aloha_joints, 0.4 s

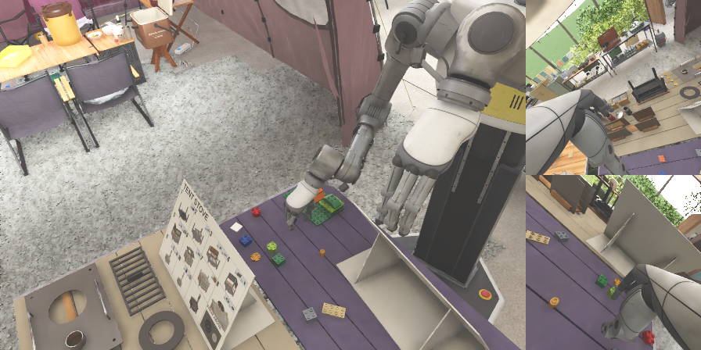R joints -13 20 -17 114 -8 -64 33, 452 -340 88, 0 -7 -100, 98 -20 1, 27, tips 14 20 134, 16 81 136, 6 47 80, -11 43 71. L joints 91 44 -59 110 66 -97 80, 659 45 623, 0 0 -100, -100 0 0, 104, tips 9 10 133, 25 -112 135, 7 -113 135, -11 -113 131. Torso joints 842. Base. Camera 1090 192 1057, -51 -54 -67, -68 73 -7
[1.590, 0.775, -1.038, 1.914, 1.158, -1.694, 1.398, 1.00, 0.009, 0.010, 0.133, 0.025, -0.112, 0.135, 0.007, -0.113, 0.135, -0.011, -0.113, 0.131, -0.233, 0.349, -0.292, 1.982, -0.145, -1.119, 0.583, 0.26, 0.014, 0.020, 0.134, 0.016, 0.081, 0.136, 0.006, 0.047, 0.080, -0.011, 0.043, 0.071, 0.842, 0.000, 0.000, 0.000]

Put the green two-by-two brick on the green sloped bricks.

[1.590, 0.776, -1.037, 1.917, 1.160, -1.696, 1.400, 1.00, 0.009, 0.010, 0.133, 0.025, -0.112, 0.135, 0.007, -0.113, 0.135, -0.011, -0.113, 0.131, -0.051, 0.363, -0.264, 1.794, -0.008, -1.047, 0.555, 0.26, 0.013, 0.020, 0.134, 0.016, 0.080, 0.135, 0.006, 0.047, 0.079, -0.011, 0.043, 0.071, 0.842, 0.000, 0.000, 0.000]
